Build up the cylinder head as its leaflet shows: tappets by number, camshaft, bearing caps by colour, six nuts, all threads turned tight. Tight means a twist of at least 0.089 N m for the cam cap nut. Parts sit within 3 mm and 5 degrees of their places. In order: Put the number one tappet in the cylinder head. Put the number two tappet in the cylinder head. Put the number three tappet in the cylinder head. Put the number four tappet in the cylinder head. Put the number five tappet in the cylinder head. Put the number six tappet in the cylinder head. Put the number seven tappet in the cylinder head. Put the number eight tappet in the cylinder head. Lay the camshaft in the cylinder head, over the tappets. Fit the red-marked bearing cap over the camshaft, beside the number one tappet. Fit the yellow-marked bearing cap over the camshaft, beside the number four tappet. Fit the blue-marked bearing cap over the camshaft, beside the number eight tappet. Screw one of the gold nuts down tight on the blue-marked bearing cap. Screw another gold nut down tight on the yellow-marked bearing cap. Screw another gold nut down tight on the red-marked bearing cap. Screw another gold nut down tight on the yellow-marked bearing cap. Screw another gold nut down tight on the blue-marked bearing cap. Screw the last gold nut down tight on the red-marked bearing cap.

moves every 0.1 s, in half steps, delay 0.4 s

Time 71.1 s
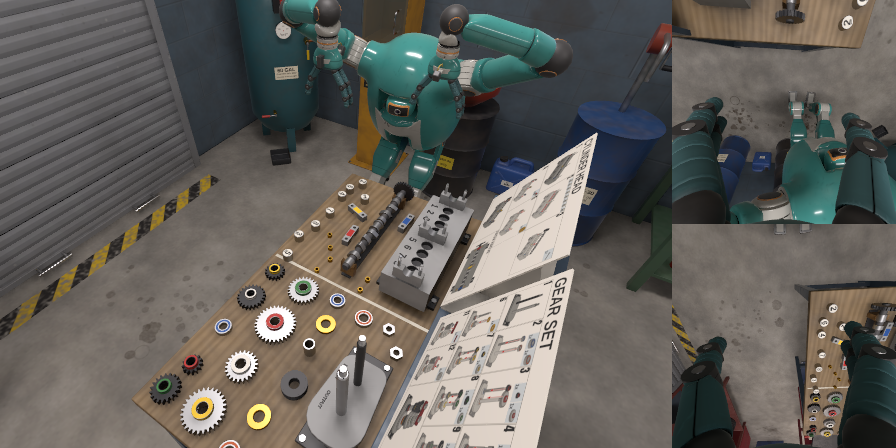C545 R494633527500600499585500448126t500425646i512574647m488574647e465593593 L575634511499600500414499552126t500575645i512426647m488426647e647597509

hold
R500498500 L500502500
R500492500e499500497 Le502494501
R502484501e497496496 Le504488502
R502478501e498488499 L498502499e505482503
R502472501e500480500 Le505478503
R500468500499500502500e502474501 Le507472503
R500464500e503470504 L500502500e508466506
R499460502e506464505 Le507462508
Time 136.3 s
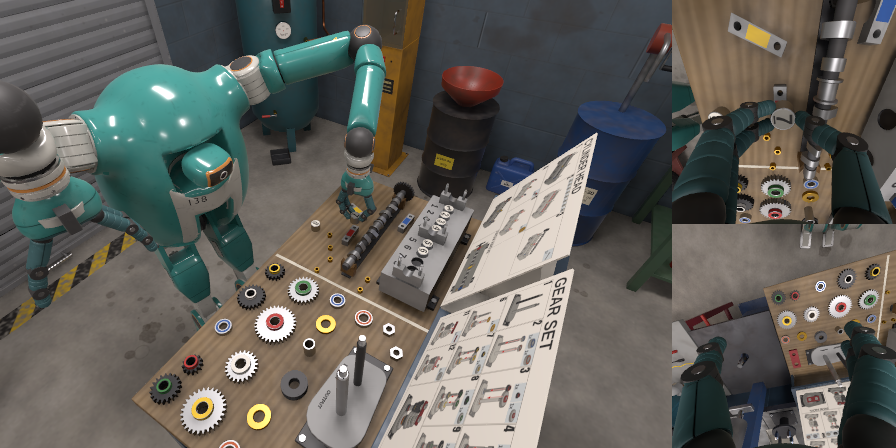C545 R415605333501600500569500573126t500425646i512574647m488574647e346573344 L518681442500600500585500447020t500520645i512483646m488482647e519590510

L572470417498500499500t500490496e491516416
L570468416
L564472424498500499500
L557482434
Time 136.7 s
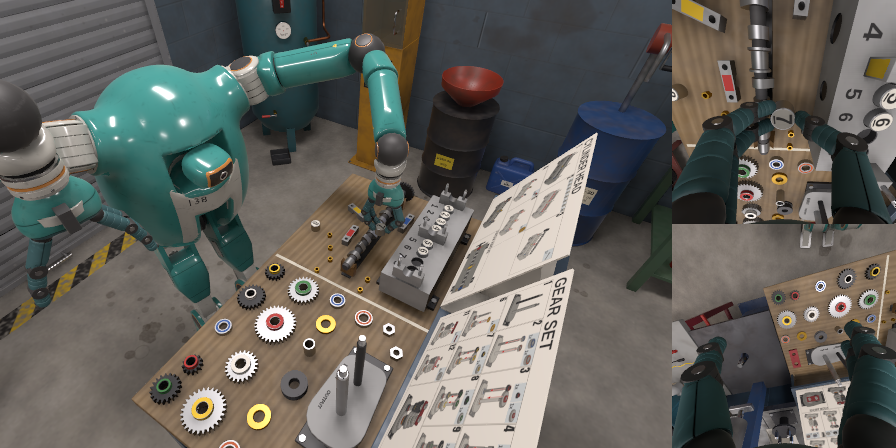C545 R415605333501600500569500573126t500425646i512574647m488574647e346573344 L534674423500600501585500447019t500519645i512483646m488482647e520590494

L544498452
L526518472
L513524491
L505510498
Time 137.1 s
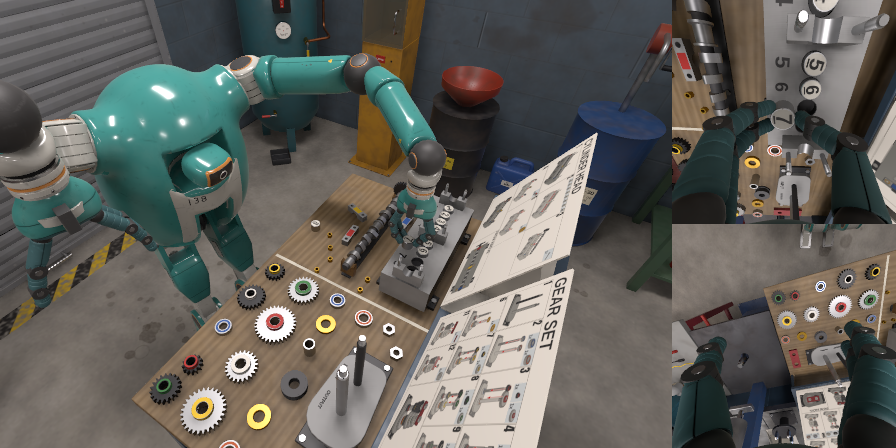C545 R415606333501600500569500573126t500425646i512574647m488574647e346573344 L548668406499600500584501446019t500519645i512483646m488482647e517595474

hold
hold
hold
hold
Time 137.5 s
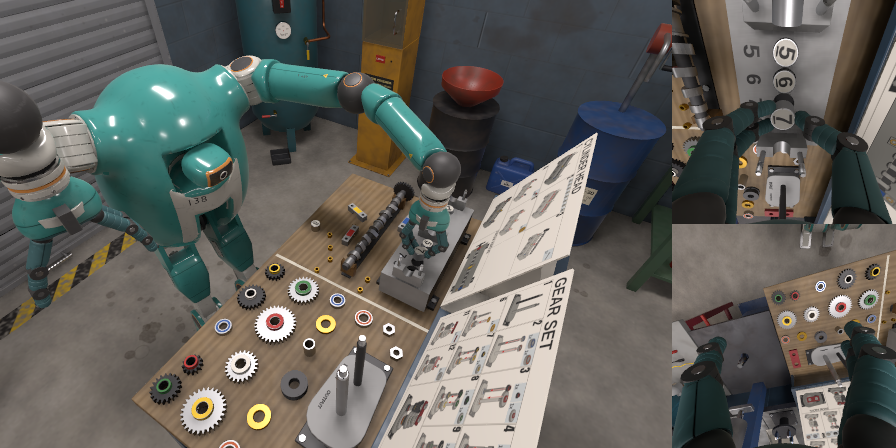C545 R415606333501600500569500573126t500425646i512574647m488574647e346573344 L553671401500600500584500447019t500519645i512483646m488482647e513601463

hold
L500512500501500503500
L500524500
L499528502
L502520501
L500518500
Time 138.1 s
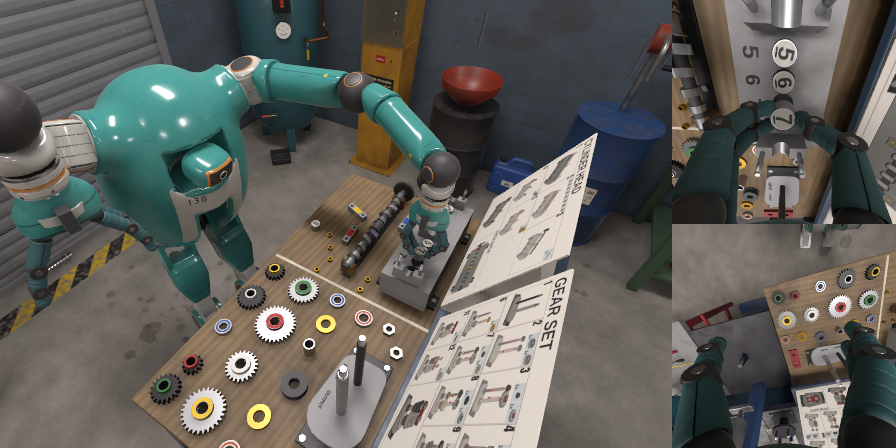C545 R415605333501600500569500573126t500425646i512574647m488574647e346573344 L554671401501600500585500447019t500519645i512483646m488482647e513601463

L498520499
L500516500
hold
hold
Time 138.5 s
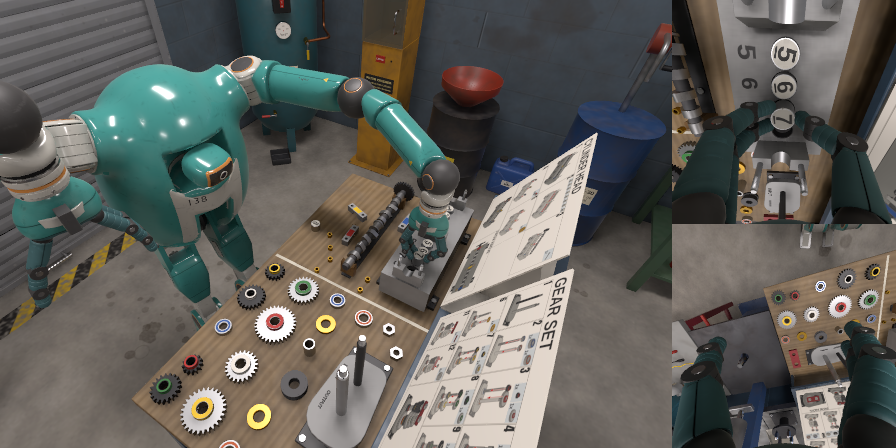C545 R415606333501600500569500573126t500425646i512574647m488574647e346573344 L554676401499600501585501447019t500519645i512483646m488482647e513604462

L502500501t500495499i500504499m500505499
L502498501t500499500i500501500m500501500
Lt500501500i500498500m500498500
L500494500t500503500i500497500m500497500
L497476501t500504500i500496500m500496500
L490458507t500508500i500491500m500492500
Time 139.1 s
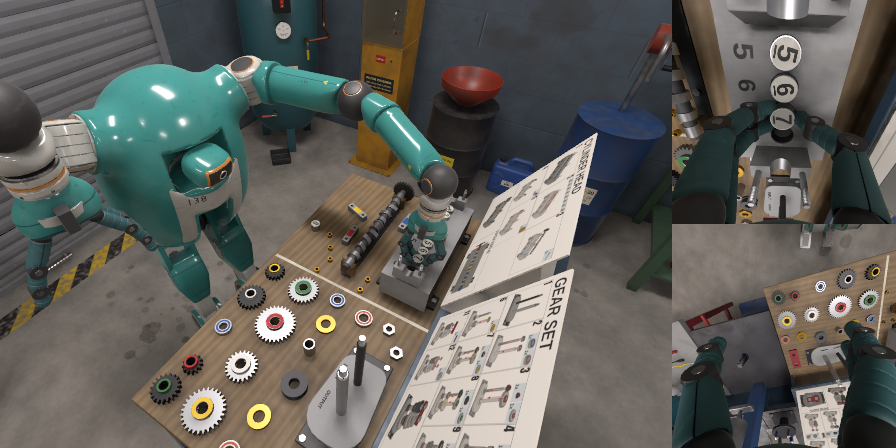C545 R415606333501600500569500573126t500425646i512574647m488574647e346573344 L553678401499600501585501447019t500519645i512483647m488482647e513606462

L471464524500502500500t500511500i500488500m500488500
L450482541500504500500
L435498554502504501500
L422514563500506500500m500498499
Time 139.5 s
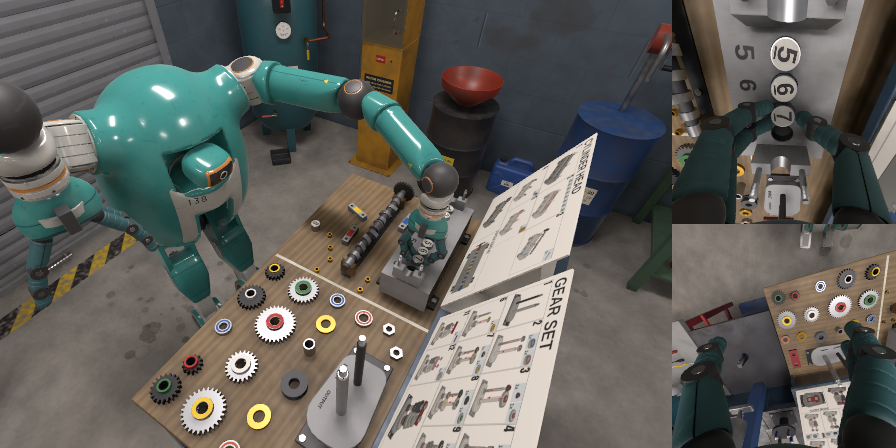C545 R415606333501600500569500573126t500425646i512574647m488574647e346573344 L553676401500600501585501447026t500522645i512480647m488479647e513604462

L415526569500506500500e514470579
L409530572502506501500
L407530571501506503500
L409530572499508502500
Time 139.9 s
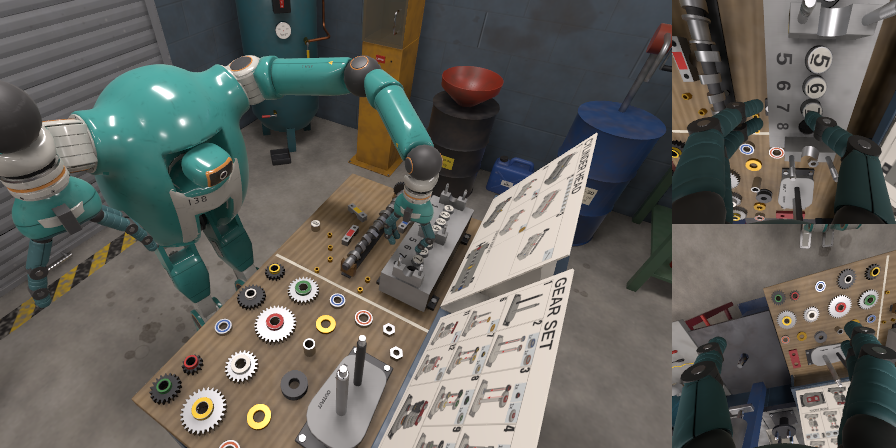C545 R415605333501600500569499573126t500425646i512574647m488574647e346573344 L544671409500600501583500445047t500533645i512469647m488468647e518595476

L408530574500508500500
L409530572502506501500e499496539
L410530570502506501500e499496535
L412530569500506500500e499502530
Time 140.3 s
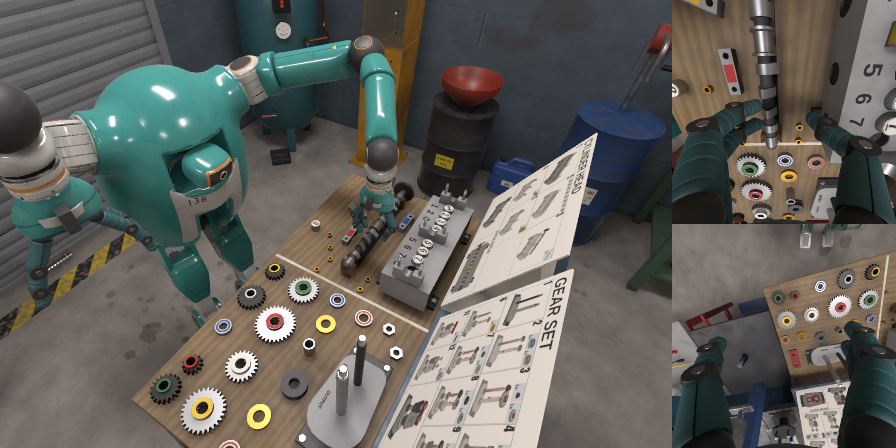C545 R415605333501600500569499573126t500425646i512574647m488574647e346573344 L524677424500600500581500441048t500533645i512468647m488468646e520590493

L422526563499506502500e499506522
L437522550
L458516533502502501500
L480506515
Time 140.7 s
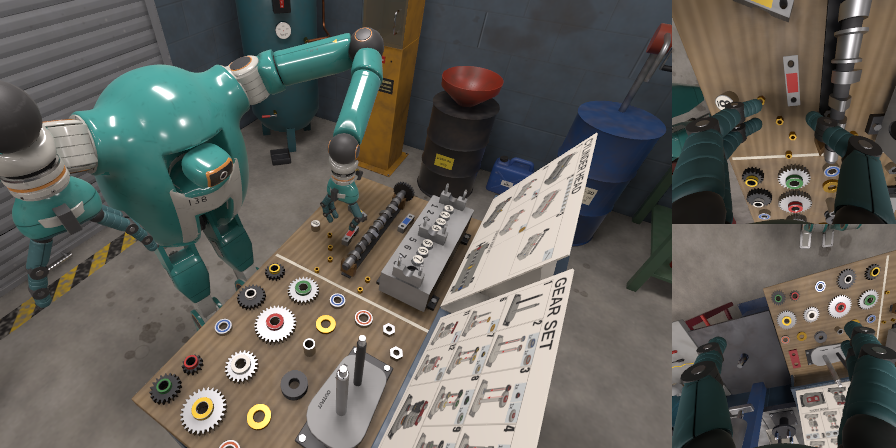C545 R415606333501600500569499573126t500425646i512574647m488574647e346573344 L503683440500600500578500437048t500533645i512468647m488468646e520589503

hold
hold
hold
hold
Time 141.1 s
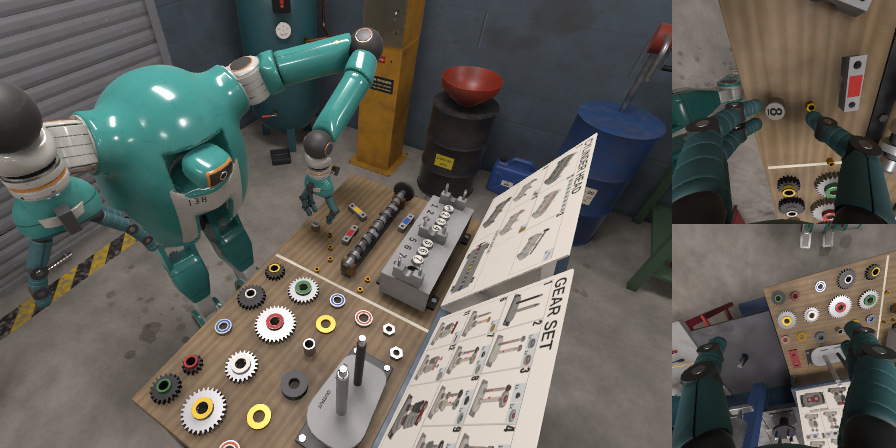C545 R415605333501600500569499573126t500425646i512574647m488574647e346573343 L489688451500600500576500435048t500533645i512468647m488467646e520590507

L498502499
L495506497
L493514497
L493520497
L495526497
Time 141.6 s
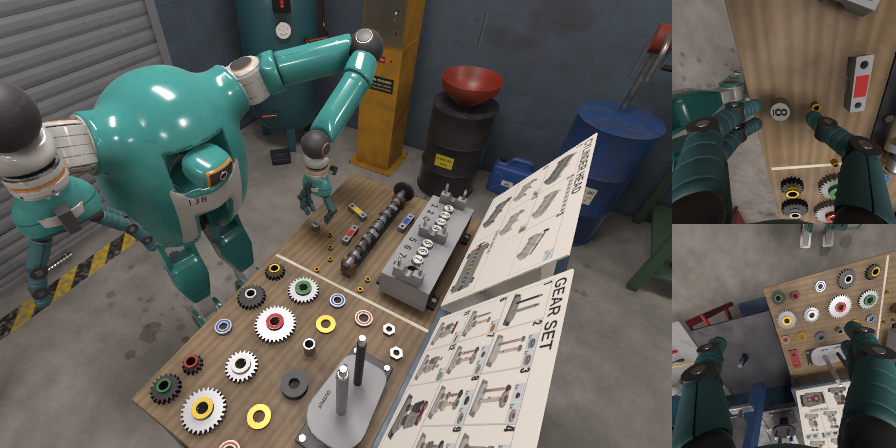C545 R415605333501600500569500573126t500425646i512574647m488574647e346573344 L488688451500600500576500435048t500533645i512468647m488467646e520590506

L498528499
L500522500
L500514500
hold
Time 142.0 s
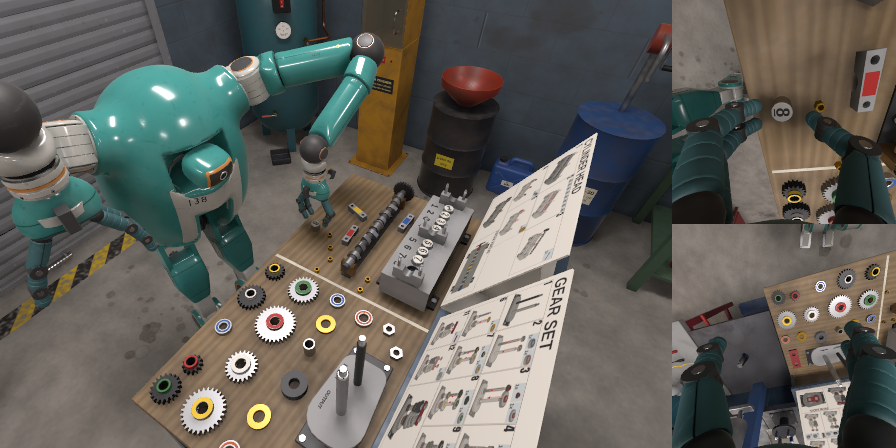C545 R415605333501600500569500573126t500425646i512574647m488574647e346573344 L487692450500600500576500435048t500533645i512468647m488467646e521592504

L500502500
hold
hold
Lt500496500i500505500m500504500
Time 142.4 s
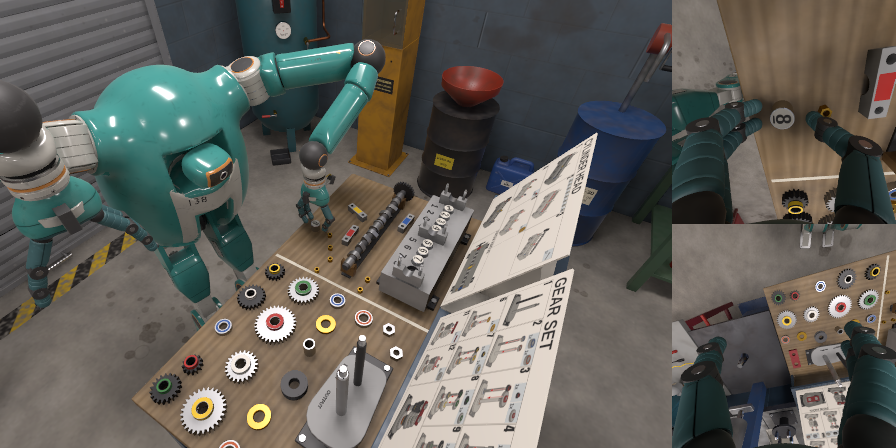C545 R415605333501600500569500573126t500425646i512574647m488574647e346573343 L487696450500600500576501435048t500533645i512468647m488467646e521596502

Lt500495500
L500502500t500495500i500506500m500505500
Lt500495500i500506500m500505500
Lt500495500i500506500m500504500
Lt500495500i500506500m500504500
Lt500495500i500506500m500504500
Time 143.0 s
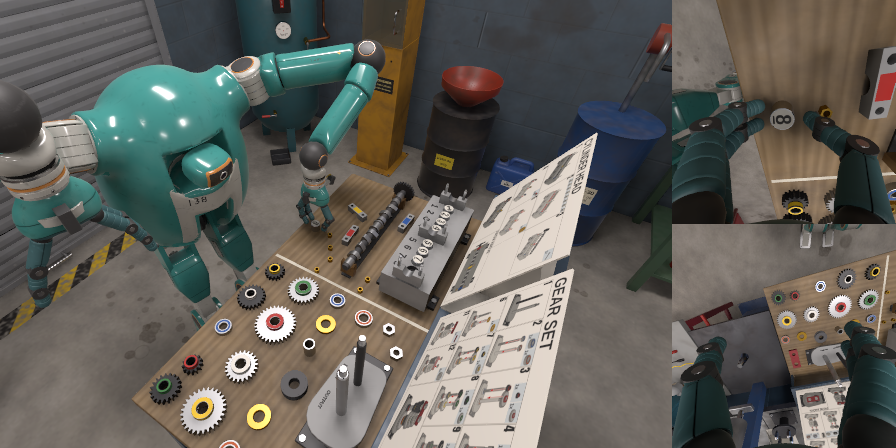C545 R415605333501600500569500573126t500425646i512574647m488574647e346573344 L487696450500600500576500435041t500530645i512472647m488470646e521596502

Lt500495500i500506500m500504500
Lt500495500i500506500m500504500
Lt500495500i500506499m500504500
Lt500501500i500501499m500504500
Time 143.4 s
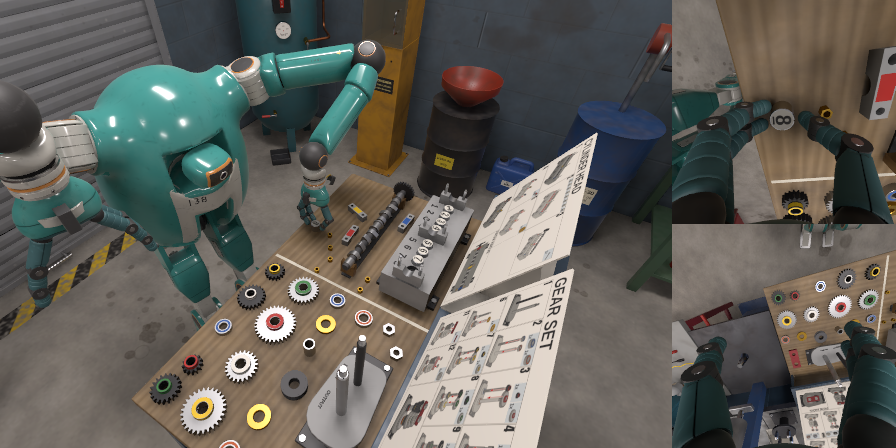C545 R415605333501600500569500573126t500425646i512574647m488574647e346573344 L487696450500600500576500435030t500524645i512479647m488475646e521596502

Lm500504500
Lt500496499i500504499m500501500
Lt500490497i500507498m500502499
Lt500489497m500503499
Lt500491497m500505498
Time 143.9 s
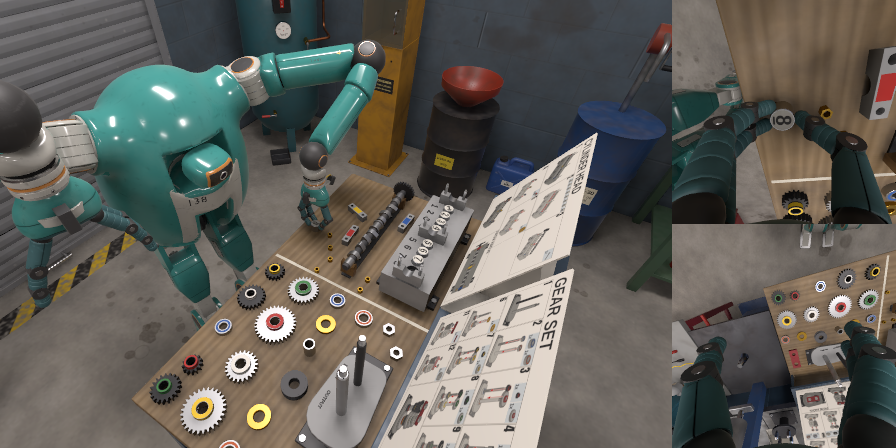C545 R415605333501600500569500573126t500425646i512574647m488574647e346573344 L487696450500600500576500435022t500520646i512483647m488480646e521596502

Li500507498
hold
hold
hold
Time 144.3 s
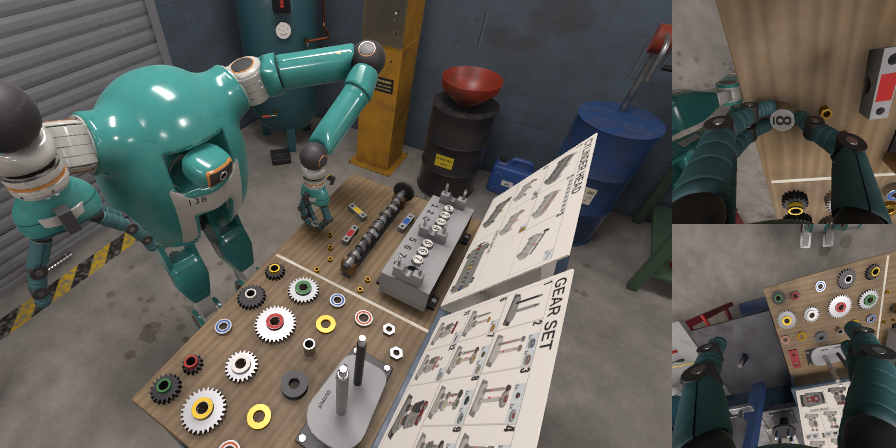C545 R415605333501600500569500573126t500425646i512574647m488574647e346573344 L487696450500600500576500435020t500519645i512484647m488480647e521596502

Lt500491497i500508498m500506498
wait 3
Li500508497
Lt500490496
Lm500507498
hold
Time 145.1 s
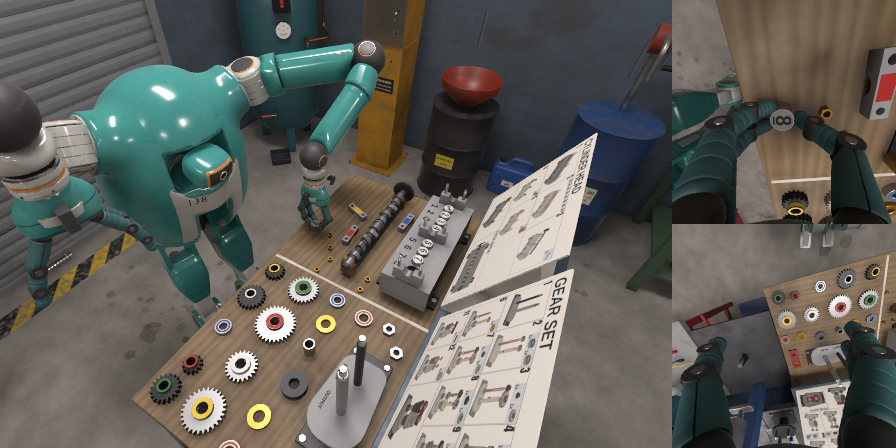C545 R415605333501600500569500573126t500425646i512574647m488574647e346573344 L487696450500600500576500435019t500519645i512484647m488481646e521596502

L500496500i500509497
L502480496
L510462489
L534456470t500489496e492468503
L557458449500502500500e493472492
L571462434e496480480
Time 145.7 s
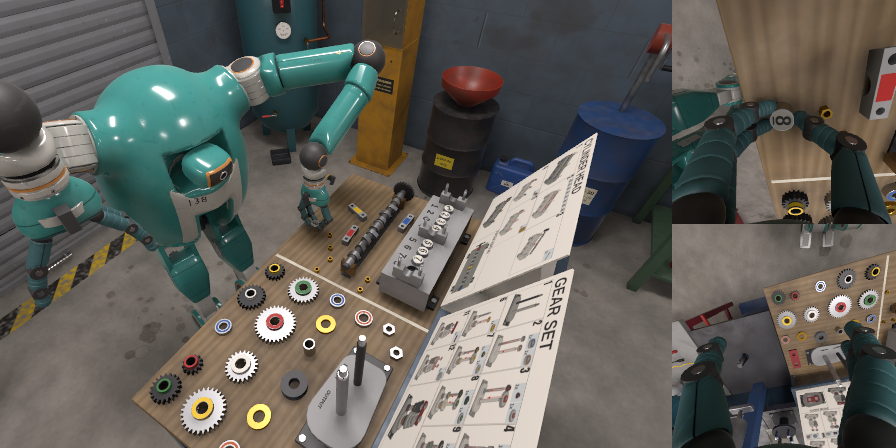C545 R415605333501600500569500573126t500425646i512574647m488574647e346573343 L487696450500600500576501435019t500518645i512484647m488481646e521596502

L576468427e498490471
L579466424e499496464
L581464425e497498459
L579470426500500500500e497504454
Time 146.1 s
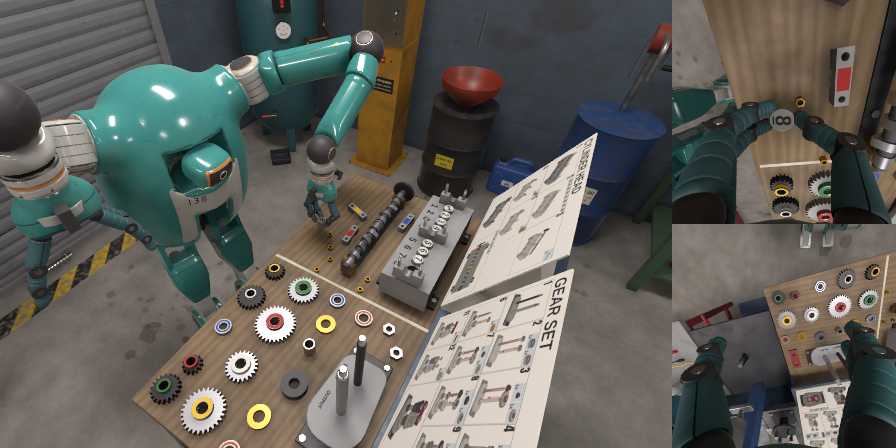C545 R415605333501600500569500573126t500425646i512574647m488574647e346573344 L494687444500600500575500434019t500518645i512484647m488480646e520590502

L579468424e495506449
L579470426e494512442
L580470427500500500500e492514437
L581468425e486516430
